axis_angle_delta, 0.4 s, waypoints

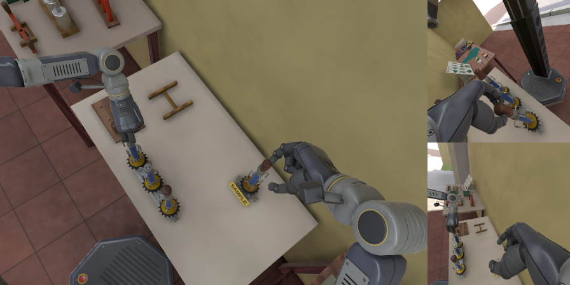R 476 -211 1391, -21 37 -90, 87 49 0, 24, tips 15 20 124, 15 74 125, 7 43 74, -10 40 66, -22 39 60. L 444 202 1059, 0 0 -100, 53 85 0, 22, tips 15 -27 124, 24 -64 125, 6 -64 125, -10 -43 56, -22 -41 51. Base. Camera 232 -172 1946, 37 15 -92, 59 -80 10

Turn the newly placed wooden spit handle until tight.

right position: -0.1 0.0 0.0; rotation: 0.91 -0.42 0.00 0.1; gripper: 2.4; thumb: 0.0 0.0 0.0; index: 0.0 -0.1 0.0; middle: 0.0 0.0 0.0; ring: 0.0 0.0 0.0; little: 0.0 0.0 -0.1
left position: -0.1 0.0 0.0; rotation: 0.00 -0.01 -1.00 47.4; gripper: 0.7; thumb: 0.1 -1.6 -0.5; index: -0.2 1.0 -0.2; middle: 0.0 0.6 -0.2; ring: 0.0 0.1 0.0; little: 0.0 0.0 0.0
base: 0.0 0.0 0.0
